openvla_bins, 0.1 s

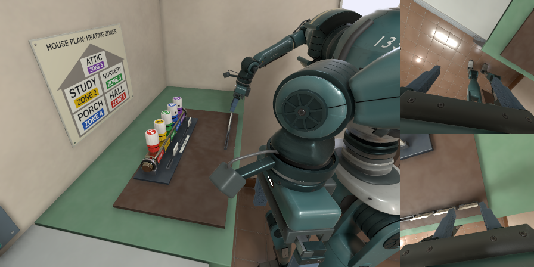R 161 -132 1023, -26 78 57, 21 -53 82, 52. L 106 144 301, 0 84 54, -7 -54 84, 110. Base. Camera 520, 0 -84 -54

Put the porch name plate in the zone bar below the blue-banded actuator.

128 130 129 128 128 128 120 128 128 128 128 128 128 255 128 128 128
